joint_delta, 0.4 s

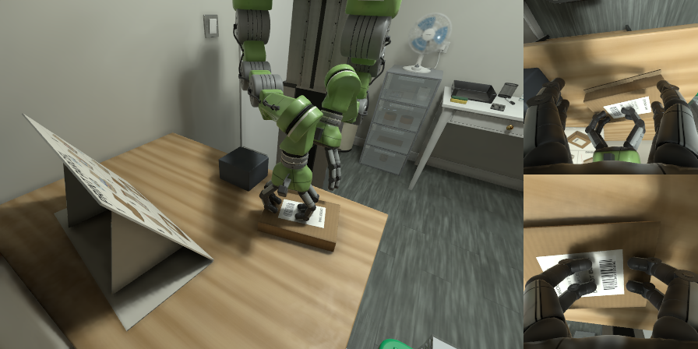R joints -46 27 49 26 135 127 -103, 469 200 31, 1 0 -100, 24 -97 0, 44, tips 18 -31 131, 18 29 131, -18 29 130, -18 -29 130. L joints 4 -61 67 120 54 -134 -50, 339 200 78, 34 -5 -94, 12 99 0, 126, tips 18 74 147, 18 -74 146, -18 -74 147, -18 74 147. Torso joints 625. Base. Camera 908 392 468, -70 -44 -56, -55 83 3

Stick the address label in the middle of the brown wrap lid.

R484521486489500505507497t500502501i500500500m500500500r500501501 L500499501501501499500500t500499500i500501501m500501500r500499500 B500500500
